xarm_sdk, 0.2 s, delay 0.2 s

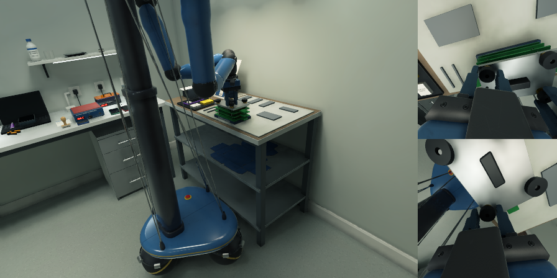R 345 -51 904, 0 0 -100, 93 -37 0, 38. L 442 70 903, 0 0 -100, -43 -91 0, 38. Base. Camera -430 -992 1296, 49 75 -44, 81 -58 -10
right.set_servo_cartesian([345.4, -51.3, 903.6, -179.9, -0.1, 68.1])
right.set_gripper_position(341)
left.set_servo_cartesian([442.4, 69.5, 903.3, -179.8, -0.1, -25.2])
left.set_gripper_position(347)
base.move(0.0, 0.0, 0.0)

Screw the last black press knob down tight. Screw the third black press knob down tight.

right.set_servo_cartesian([345.5, -51.3, 904.0, -179.9, -0.1, 105.3])
right.set_gripper_position(178)
left.set_servo_cartesian([442.6, 69.5, 902.0, -179.8, -0.1, 11.9])
left.set_gripper_position(185)
base.move(-0.1, 0.1, 0.0)
